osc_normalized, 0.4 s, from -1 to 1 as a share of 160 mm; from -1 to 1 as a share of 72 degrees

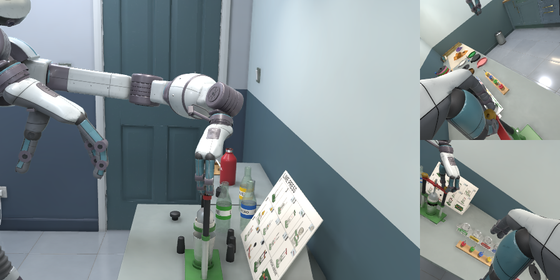R 432 -542 445, 0 0 -100, 100 0 0, 119, tips 21 -14 152, 30 130 154, 6 130 155. L 729 -236 294, 1 -1 -100, 25 97 -1, 19, tips 22 -38 153, 29 -77 155, 5 -78 154. Base. Camera 658 -1318 702, 7 97 -25, 100 -6 4

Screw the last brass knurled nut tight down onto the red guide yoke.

[0.000, 0.000, 0.000, 0.000, 0.000, 0.000, -1.00, 0.000, 0.000, 0.000, 0.000, 0.000, 0.000, 0.000, 0.000, 0.000, 0.003, 0.002, 0.004, -0.001, 0.000, -0.159, 0.92, 0.000, 0.000, 0.000, 0.003, 0.000, -0.007, 0.000, 0.000, 0.000, 0.000, 0.000, 0.000]
